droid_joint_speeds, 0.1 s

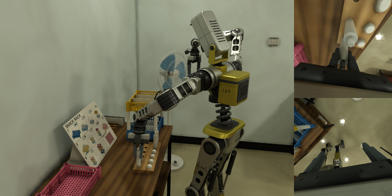R joints -21 133 29 113 -53 76 -143, 378 -278 388, 0 0 -100, 0 -100 0, 110. L joints 88 102 -125 116 -119 71 -34, 203 508 93, -15 25 -96, -85 -53 0, 22. Torso joints 471. Base. Camera -735 1477 867, 63 -71 -32, -74 -67 -1

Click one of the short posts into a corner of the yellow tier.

[-0.02, 0.01, 0.01, -0.01, 0.01, 0.00, 0.00, 0.00, 0.11, 0.24, 0.68, 0.13, 0.30, 0.62, -0.56, 1.00, 0.000, 0.000, 0.000, 0.00]
